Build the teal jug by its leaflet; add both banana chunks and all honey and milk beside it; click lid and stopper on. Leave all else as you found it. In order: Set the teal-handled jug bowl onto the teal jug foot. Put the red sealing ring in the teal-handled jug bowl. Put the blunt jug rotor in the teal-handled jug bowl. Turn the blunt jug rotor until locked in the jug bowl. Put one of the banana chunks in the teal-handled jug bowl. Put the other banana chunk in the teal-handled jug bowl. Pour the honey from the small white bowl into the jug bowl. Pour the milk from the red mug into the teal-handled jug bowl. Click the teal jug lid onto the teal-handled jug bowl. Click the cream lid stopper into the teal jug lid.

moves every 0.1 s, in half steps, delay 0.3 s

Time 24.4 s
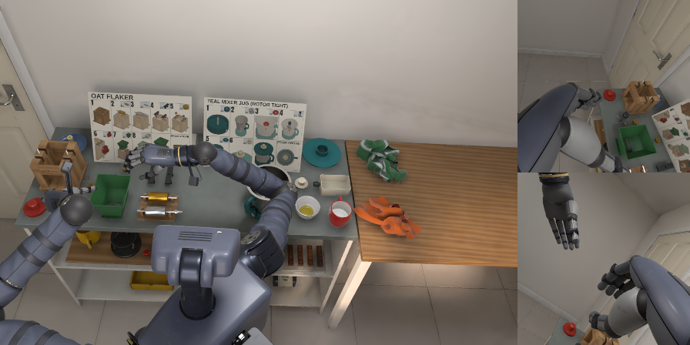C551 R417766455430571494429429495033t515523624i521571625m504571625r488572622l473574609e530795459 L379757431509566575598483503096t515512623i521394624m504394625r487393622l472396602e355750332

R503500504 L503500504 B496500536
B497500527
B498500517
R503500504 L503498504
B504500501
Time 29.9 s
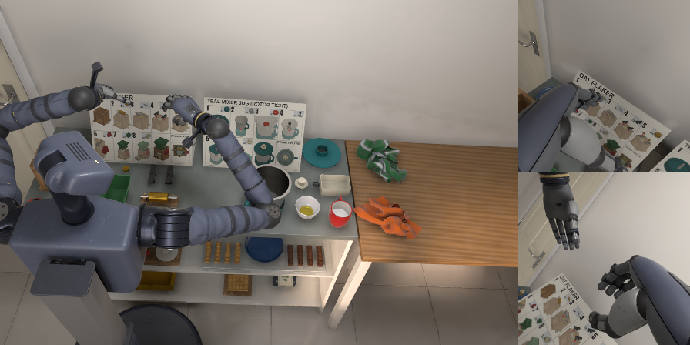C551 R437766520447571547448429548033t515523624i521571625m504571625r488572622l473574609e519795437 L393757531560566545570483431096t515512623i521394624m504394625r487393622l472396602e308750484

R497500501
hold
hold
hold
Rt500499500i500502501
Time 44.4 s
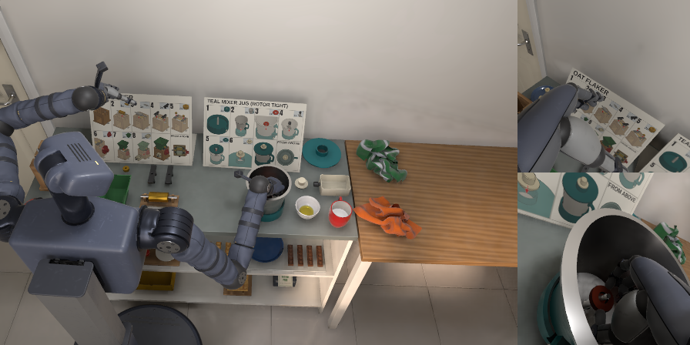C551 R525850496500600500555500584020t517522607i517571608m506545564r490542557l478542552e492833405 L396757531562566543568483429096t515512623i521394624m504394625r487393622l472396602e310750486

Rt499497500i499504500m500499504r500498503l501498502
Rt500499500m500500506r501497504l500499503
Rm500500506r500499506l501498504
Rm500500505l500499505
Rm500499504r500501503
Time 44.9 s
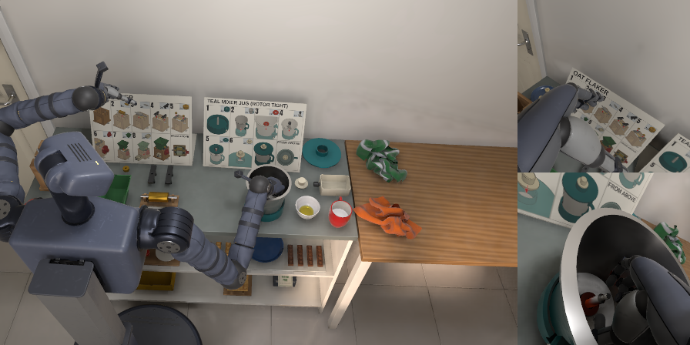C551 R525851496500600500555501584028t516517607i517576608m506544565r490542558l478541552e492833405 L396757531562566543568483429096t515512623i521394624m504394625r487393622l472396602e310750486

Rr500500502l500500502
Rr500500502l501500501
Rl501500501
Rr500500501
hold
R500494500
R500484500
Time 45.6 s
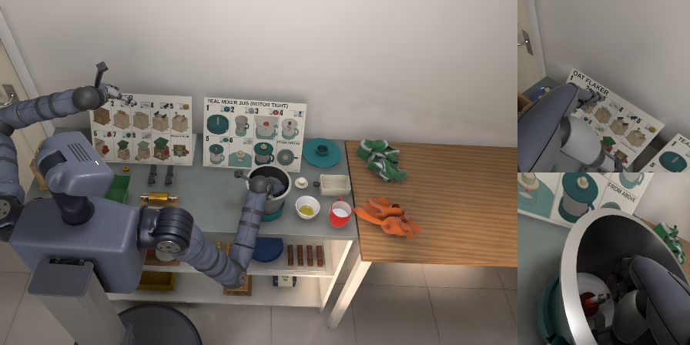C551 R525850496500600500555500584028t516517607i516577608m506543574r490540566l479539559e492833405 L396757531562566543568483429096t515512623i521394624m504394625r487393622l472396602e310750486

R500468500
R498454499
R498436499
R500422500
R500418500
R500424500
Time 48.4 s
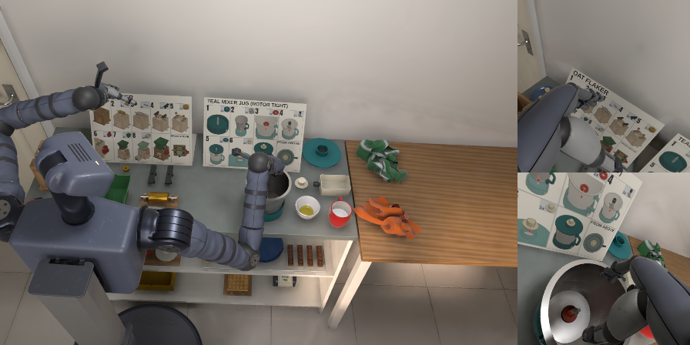C551 R521820497499600500551500586075t515503625i523592627m506594625r490540566l479539559e502825418 L396757531561566543568483429096t515512623i521394624m504394625r487393622l472396602e310750486

R414460524519474507500t500503500i500496500m500495500
R415462523522476509500t500502500i500496500
R416464521526476511500i500499500
R414468520527476509500i500497500
R412470519526476506500t500503500m500498500
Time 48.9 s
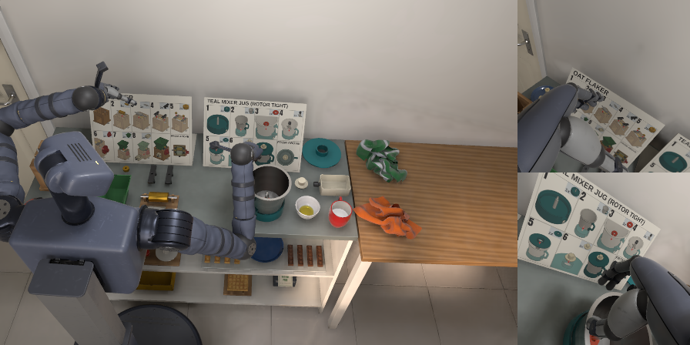C551 R498808505495599510531491595051t515514625i523580626m506580625r490540566l479539559e499825427 L396757531561566543568483429096t515512623i521394624m504394625r487393622l472396602e310750486

R410472515526476506500t500501500m501500500
R406476514527476504500
R402480514526476502500t500499500m500501500
R400482513524476501500
R401486511521476497500e455514509
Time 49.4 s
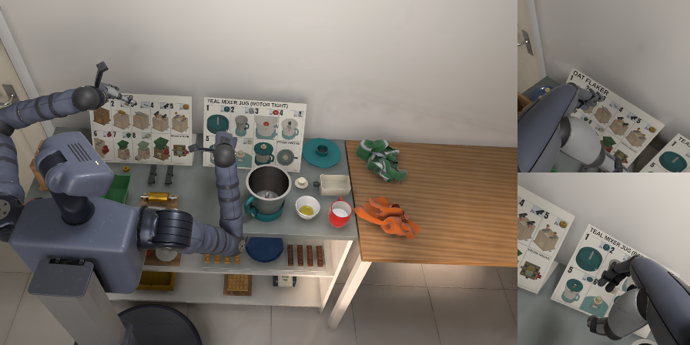C551 R474799511484593532510469595044t515517625i524577626m506576625r490540566l479539559e489829431 L396757531561566543568483429096t515512623i521394624m504394625r487393622l472396602e310750486

R400490508518478495500
R396492506516478495500
R397496505513478491500
R396502502510478489500
R397508500506478487500
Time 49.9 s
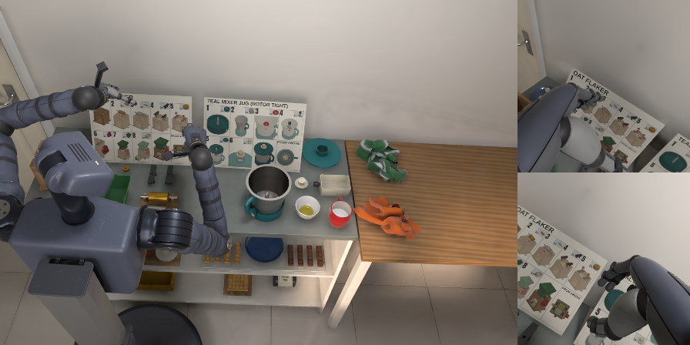C551 R448795515477586546490451587046t515516625i524577626m506577625r490540566l479539559e478833434 L396757531561566543568483429096t515512623i521394624m504394625r487393622l472396602e310750486

R397512496503476486500e488486532
R398516494498476486500e496478540
R399522492495478484500e497470550
R400526490491478482500e499462560
R403530488487476480500e492458561
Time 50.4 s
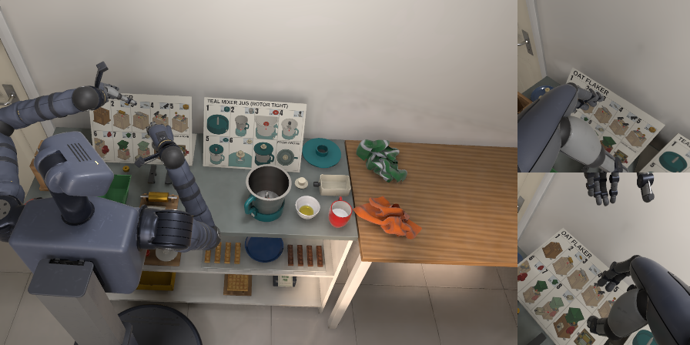C551 R416795515476584548464446576046t515516625i524577626m506577625r490540566l479539559e470832441 L396757531561566543568483429096t515512623i521394624m504394625r487393622l472396602e310750486

R404534486485474481500e490450564
R405536484482476482500e493438568
R412540483480476481500e486436564
R417544483479476483500e465454547
R418546481478476485500e445476531
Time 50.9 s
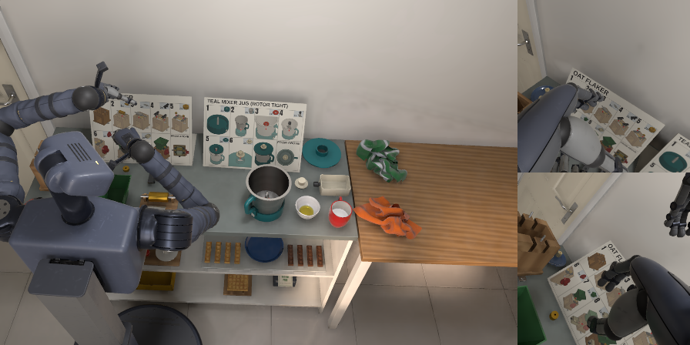C551 R388803512482592535439462570046t515516625i524577626m506577625r490540566l479539559e468822457 L396757531561566543568483429096t515512623i521394624m504394625r487393622l472396602e310750486

R419548480478476485500
R419552478478476487500
R421554474481476488500e444482514
R422558472487474491500e460466522
R428558473491476496500e468458524
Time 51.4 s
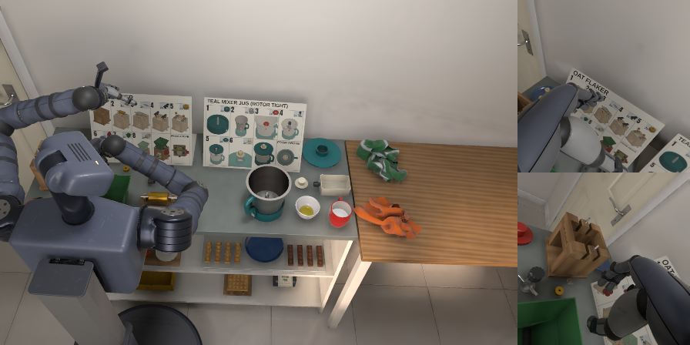C551 R365816506493599513420487558046t515516625i524577626m506577625r490540566l479539559e456811469 L396757531561566543568483429096t515512623i521394624m504394625r487393622l472396602e310750486

R437554473494478499500e472464520
R449544477497482501500e477470515
R467530486499488502500e486476511
R482514491501494503500e494482508
R496506496
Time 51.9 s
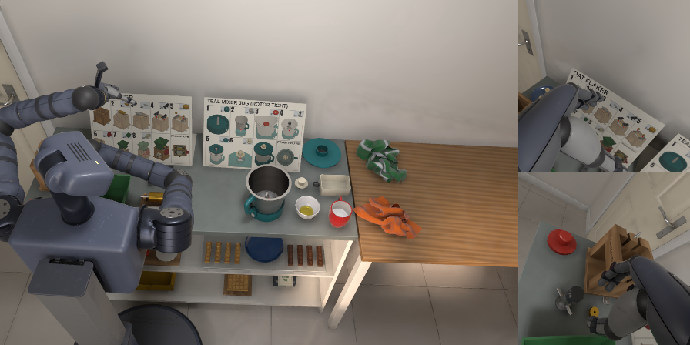C551 R344832498500600500408500539046t515516625i524577626m506577625r490540566l479539559e443802474 L396757531561566543568483429096t515512623i521394624m504394625r487393622l472396602e310750486

R500500500500500500500
hold
hold
hold
R503510499
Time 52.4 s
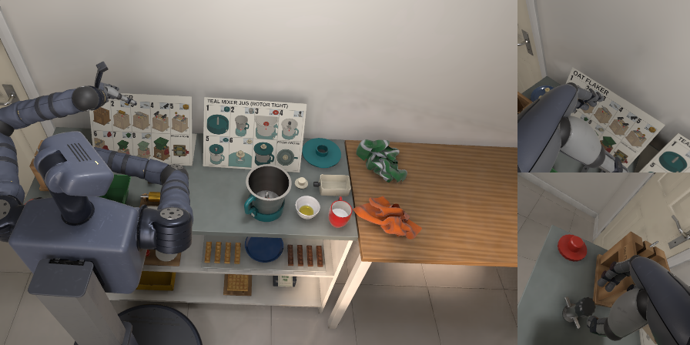C551 R339837496500600500406500533046t515516625i524577626m506577625r490540566l479539559e441798476 L396757531562566543568483429096t515512623i521394624m504394625r487393622l472396602e310750486

R503520499e505496503
R503534499e508490506
R504542500e508490506
R503542499e507492504
R503534499e503500499
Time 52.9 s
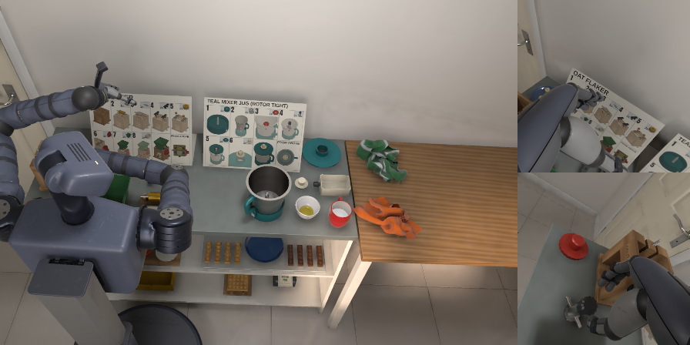C551 R340839496500600500406500533046t515516625i524577626m506577625r490540566l479539559e441798476 L396757531562566543568483429096t515512623i521394624m504394625r487393622l472396602e310750486

R503522499e501506498
R501512498
R500504500
hold
hold
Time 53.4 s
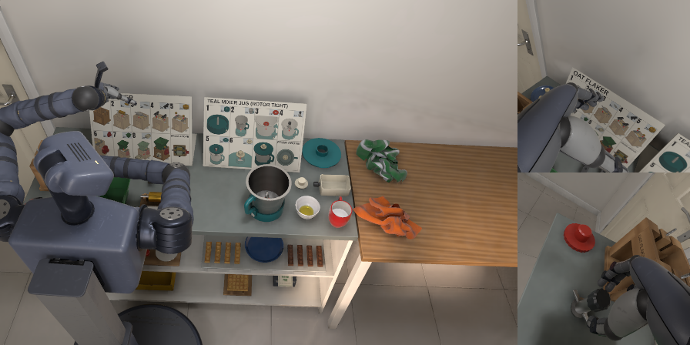C551 R340849496500600500406500533046t515516625i524577626m506577625r490540566l479539559e443797477 L396757531562566543568483429096t515512623i521394624m504394625r487393622l472396602e310750486

Rt500505500i500495500m500496500
Rm500495500
Rt500505500i500494500m500495500
Rt500505500i500494500m500495500
Rt500505500i500494500m500495500
Rt500505500i500494500m500495500
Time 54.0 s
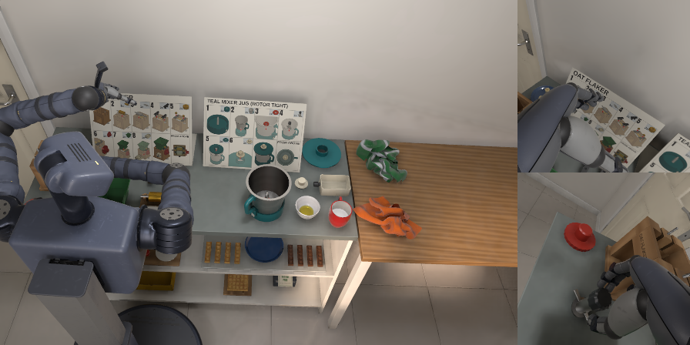C551 R340849496500600500406500533039t515520625i524573626m506574625r490540566l479539559e443797477 L396757531562566543568483429096t515512623i521394624m504394625r487393622l472396602e310750486

Rt500505500i500493500m500495500
Rt500500499i500499500m500495500
Rt500505499i500496499m500498499
Rt501512497i499494498m500497498r500500498l500500499
Rt501519495i499491497m500495497r500500497l500500497
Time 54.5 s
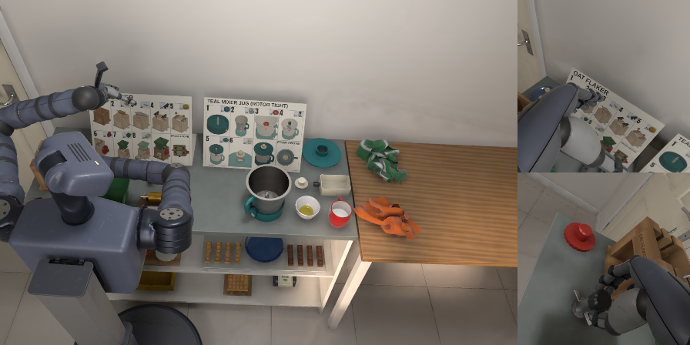C551 R340849496500600500406500533027t515525625i524567626m506567626r490540566l479539559e443797477 L396757531562566543568483429096t515512623i521394624m504394625r487393622l472396602e310750486

Rt501514497i499492498m500495498r500500497l501500497
Rr500500497
Rr500500497l501501498
Rl500500498
Rt502514497r500500497l500500498
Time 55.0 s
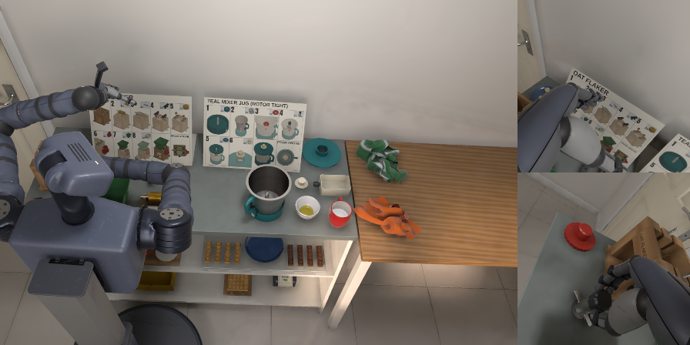C551 R340849496500600500406500533024t515526624i524566626m506566625r490540564l479539557e443797477 L396757531562566543568483429096t515512623i521394624m504394625r487393622l472396602e310750486

Rl500500498
hold
R500494500m500494498r500501498l500501498
R500486500
R500470500
R501454498500502500500r500501499l500501499
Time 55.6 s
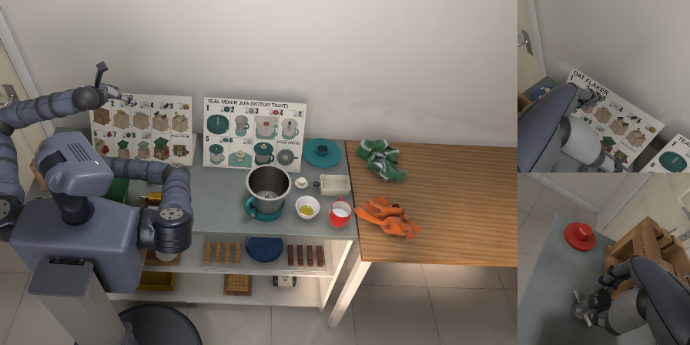C551 R340849496500600500406500533024t515527625i525566626m506566625r490540559l479540553e443797477 L396757531562566543568483429096t515512623i521394624m504394625r487393622l472396602e310750486

R501432498500506500500t501514496i498491497
R503416499500510500500t502516496i498490497m500493498r499501499l500501499e505442522
R512408499500516500500t502518495m500492497r499501499e513432524
R527408500500520500500i498490497e519452516
R547416501500520500500
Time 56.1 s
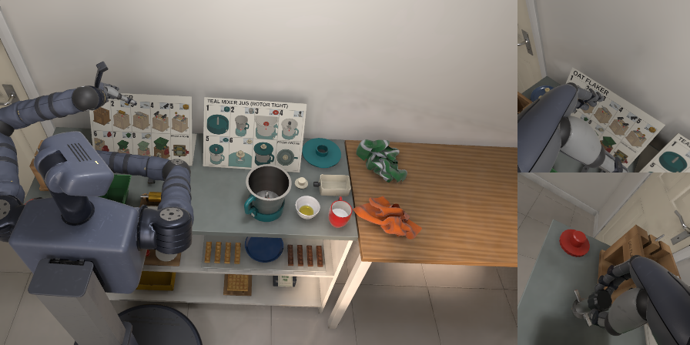C551 R340841496500600500406500535024t515526625i525566626m506566625r490541557l478541551e443793479 L396757531562566543568483429096t515512623i521394624m504394625r487393622l472396602e310750486

R564428501498520499500r500501500
R580442500498520499500
R591454501500520500500
R597462502500520500500
R601468499499520497500
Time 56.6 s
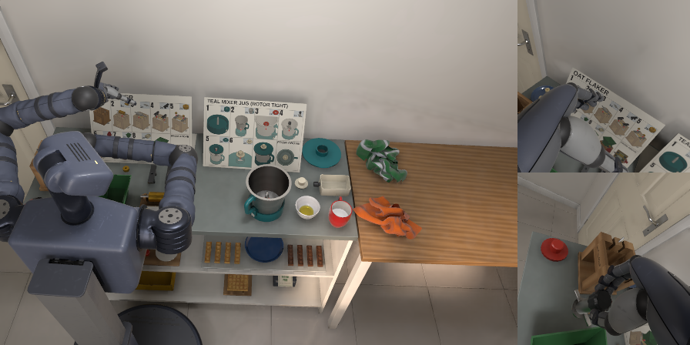C551 R350815496499600500414499552024t516526625i524566626m506566625r490543556l478542551e451780483 L396757531562566543568483429096t515512623i521394624m504394625r487393622l472396602e310750486

R601472499499522497500e584482484
R603474500498522499500e588484477
R603478500498520499500e588484470
R603482500498520499500
R605484501499520497500
